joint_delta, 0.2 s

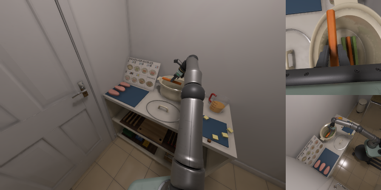R joints 19 51 -11 39 37 81 100, 744 -185 196, 35 35 -87, 77 -63 6, 19. Torso joints 440. Base. Head -5 38. Camera 18 142 614, 78 -7 -62, -9 -100 0

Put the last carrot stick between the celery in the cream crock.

R540552503405506539506497 B500500500 E500499
